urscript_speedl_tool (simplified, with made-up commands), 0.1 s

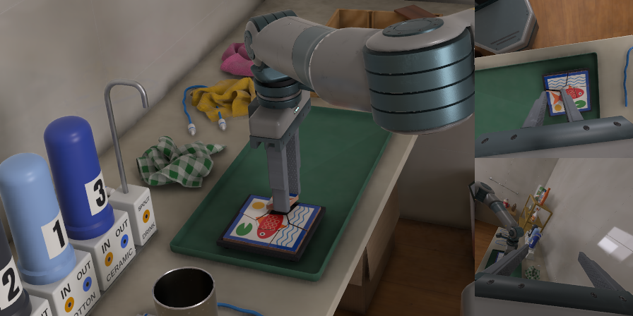R 113 253 1337, -78 21 -59, -62 -40 67, 128. L 14 690 1003, 0 100 0, -40 0 -92, 36. Base. Camera 739, -5 52 85, 100 9 0

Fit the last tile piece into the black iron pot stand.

right: speedl(in_tool([0.000, 0.000, 0.000, 0.00, 0.00, 0.00]), a=5)
right: rq_move(0)
left: speedl(in_tool([0.002, 0.001, 0.007, 0.00, 0.00, 0.00]), a=5)
left: rq_move(192)
set_base([0.000, 0.000, 0.00])
